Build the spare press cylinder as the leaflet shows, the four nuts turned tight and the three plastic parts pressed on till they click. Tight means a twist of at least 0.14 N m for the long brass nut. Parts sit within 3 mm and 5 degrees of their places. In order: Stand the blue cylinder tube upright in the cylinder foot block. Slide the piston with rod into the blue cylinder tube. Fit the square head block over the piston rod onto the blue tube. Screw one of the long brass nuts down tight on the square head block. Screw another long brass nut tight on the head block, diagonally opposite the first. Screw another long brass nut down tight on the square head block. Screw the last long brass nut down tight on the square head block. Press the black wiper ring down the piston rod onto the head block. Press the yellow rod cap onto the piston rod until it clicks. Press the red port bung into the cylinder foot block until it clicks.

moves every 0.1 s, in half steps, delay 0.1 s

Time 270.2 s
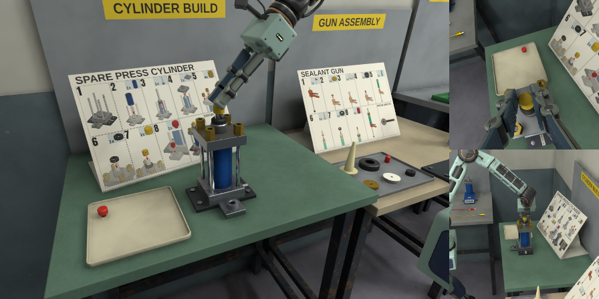C526 R497540393438575476464500593022e554437340

R500498500500500500512
hold
hold
hold
R500498500
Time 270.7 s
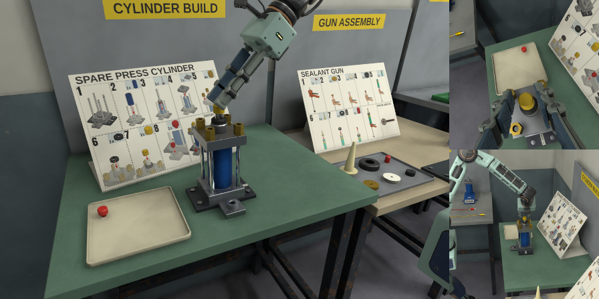C526 R497540393438575476464500593034e554437339

R504488502
R508476503
R513470505
R513470505
R508480503
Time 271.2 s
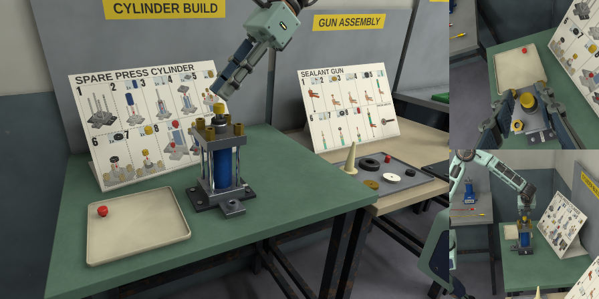C526 R500534394438575476464500593034e557434338

hold
hold
hold
R480514491500508500500
R458528482500516500500
R440540471500524500500e481500471
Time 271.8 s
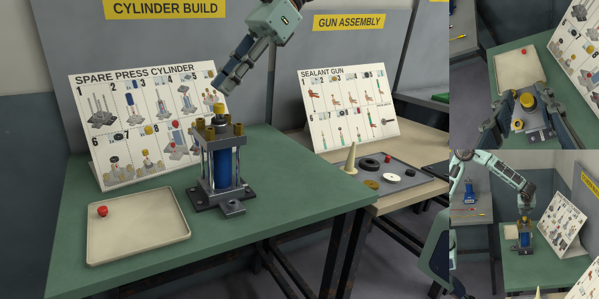C526 R497535393437575478467500595034e557434336

R429548468500528500500e476502465
R423552465500530500500e473506465
R423552465500532500500e471508464
R426550465501532499500e469512464
R425552464501532499500e464516465
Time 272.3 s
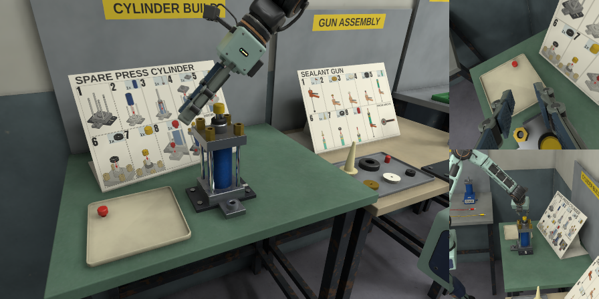C526 R478548384434575495494501600034e548436327

R423550465501532501500e459522465
R425552467501530501500e453530462
R425550467501530501500e452536458
R423550465500532500500e449542452
R423550465500532500500
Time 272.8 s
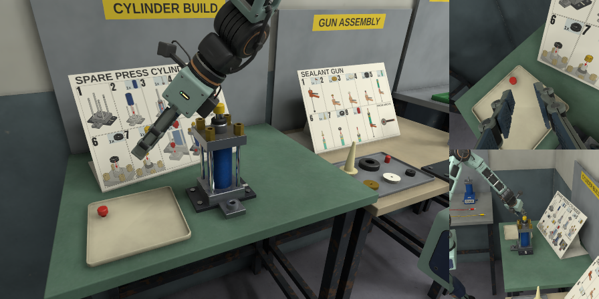C526 R457562375436575515523500597034e536445317

R423552465501530501500
R439560473501530501500
R455568479501530501500
R473562489501524501500
R490542498501516501500
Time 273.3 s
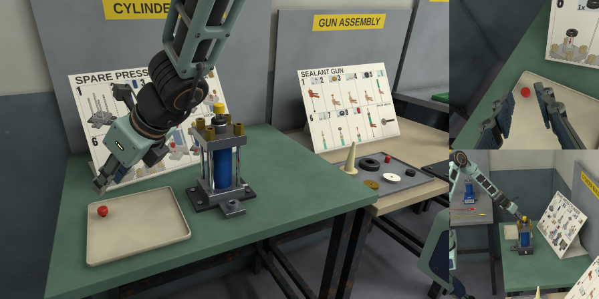C526 R441579367443576532549500587034e522462302

R499522501
R500508500500502500500
hold
hold
R491510505
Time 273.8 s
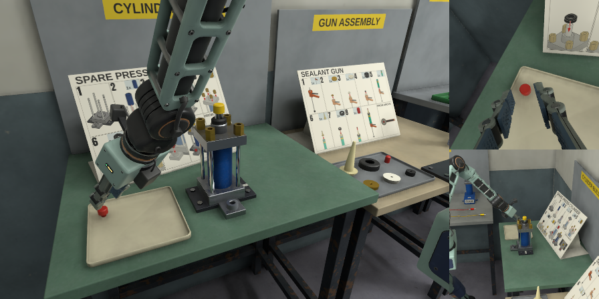C526 R441583367445575535554500584034e520465300

R483522511
R478532515
R478532515
R481526512
R486518508
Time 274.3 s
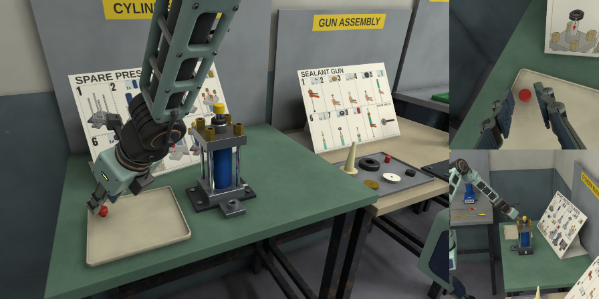C526 R436590371445576536554500584034e516473304

R493508504
hold
hold
R500500500500500500473
hold
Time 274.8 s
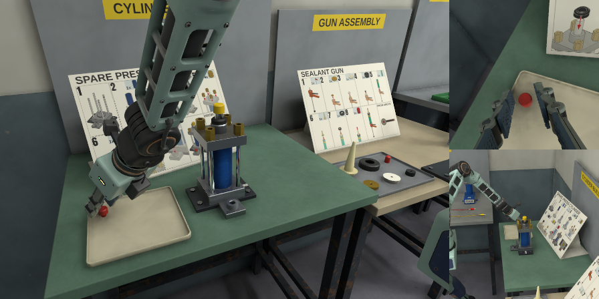C526 R435591371445575535554500584034e515474305

hold
hold
hold
hold
hold
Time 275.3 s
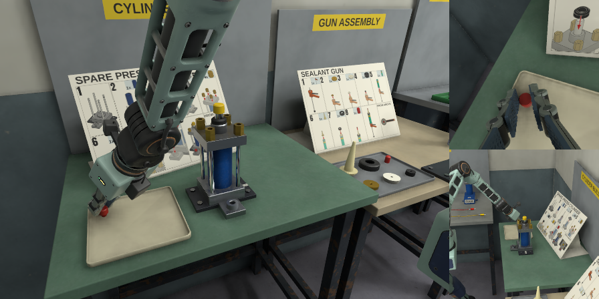C526 R435591371445576535554500584019e515474305

hold
hold
hold
R509480495500496500500
R522462485500494500500
R549466465500492500500
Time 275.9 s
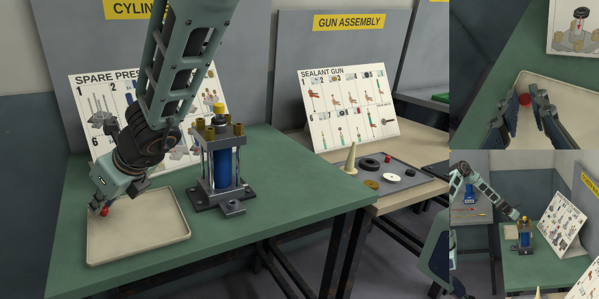C526 R436589371444575534552500585019e518470304

R574484450500490500500
R584490443500488500500
R588492445501488499500
R593492453501488499500
R597492463499488499500
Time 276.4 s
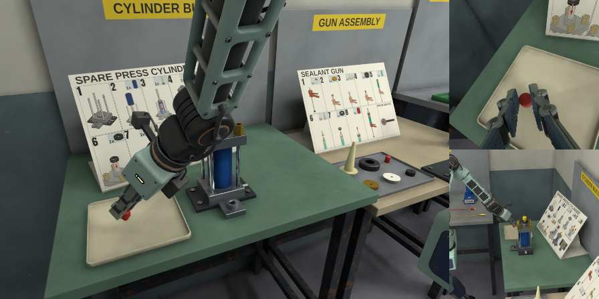C526 R457584357441575529543499590019e525463287

R598490485499486499500e519480485
R599490506499486499500
R595490528499486499500
R591492547500486500500
R586492562500488500500e477504571
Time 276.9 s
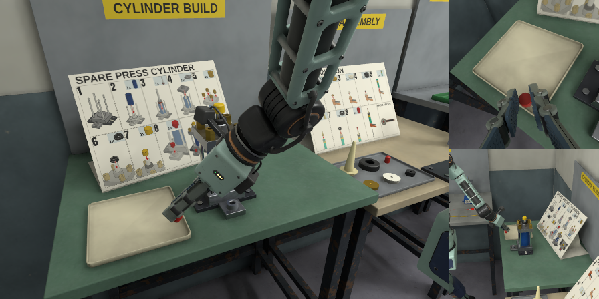C526 R483580358438575521531500595019e527458292

R577492567499490499500e476510580
R576494569499488499500e479512588
R572498564500488500500e482518589
R547514541500492500500
R519530518500494500500
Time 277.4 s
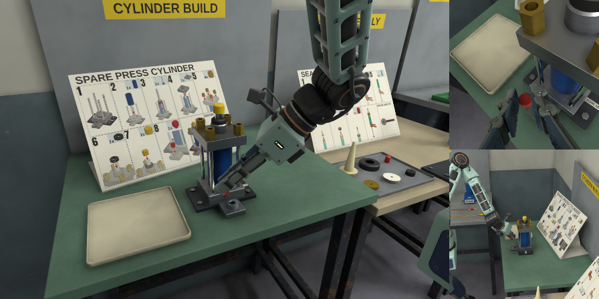C526 R504579375436575514521500598019e521463314

R504526504
hold
hold
hold
hold
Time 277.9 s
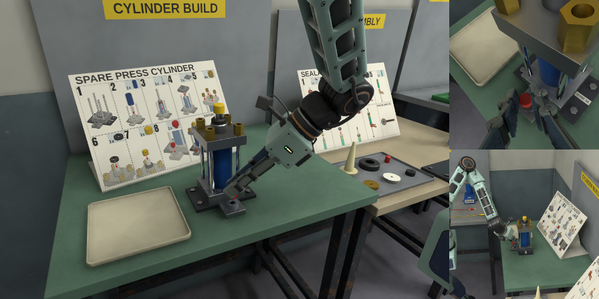C526 R505583376435575512519500598019e519466316

R500504500
R500510500
R499512501
R499512501
R500512500
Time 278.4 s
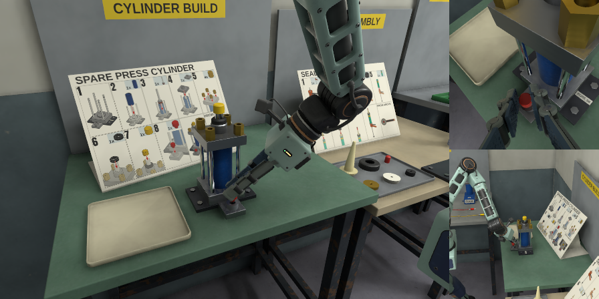C526 R505585376435575512519500598019e518468317

R501512499501500501500
R501512499
R500514500
R500518500
R500522500
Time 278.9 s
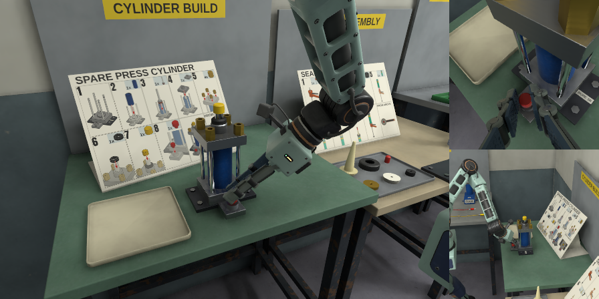C526 R505587376434574513519500598019e517471319

R500524500e489522497
R499526501
R497528500
R497528500
R499528501
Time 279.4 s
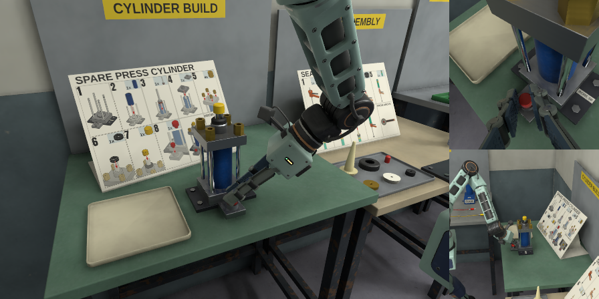C526 R505588376434574513519500598019e516473319

R499530501
R497504503499500499500
R499502501499500496500
hold
hold
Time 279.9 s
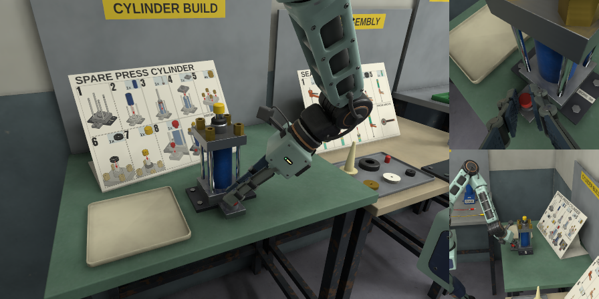C526 R505588376434574513519500598019e517472319

hold
hold
R500502500500500497500
hold
R500500500
R500498500
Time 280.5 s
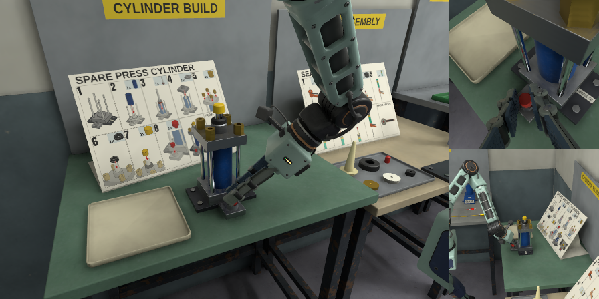C526 R505588376435575513519500598019e517472319

hold
hold
R500496500500500500512
hold
hold
hold
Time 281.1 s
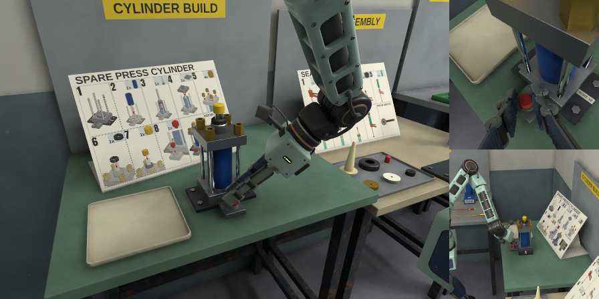C526 R505588376435575513519500598031e517471318

R504490499
R514470498e512474489
R530452502500500500515e520460495
R549442511e528454512
R563440520500500500529e530454526
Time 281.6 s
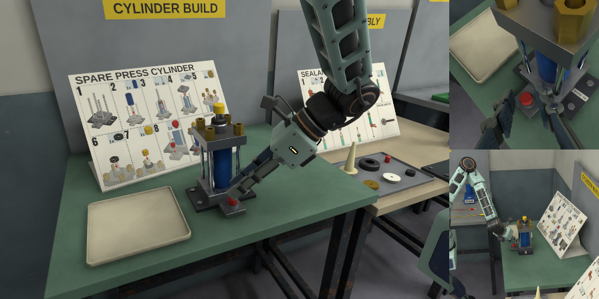C526 R509580376435575513519500598038e521463318

R569444523e530460532
R559456522500500500513
R542468515
R525480509
R511492503
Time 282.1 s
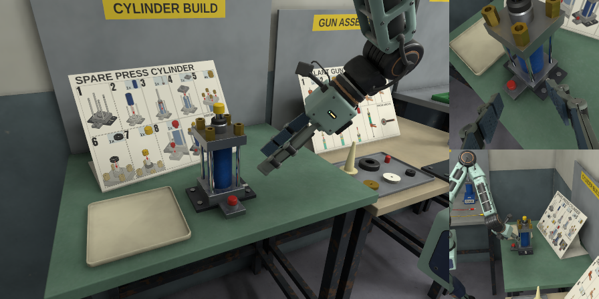C526 R524567381435575513519500598070e528455325

R501500501
hold
hold
hold
hold
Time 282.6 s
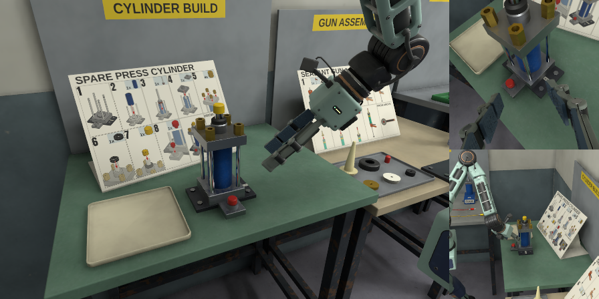C526 R525567382435575513519500598070e528455325

hold
hold
hold
hold
hold
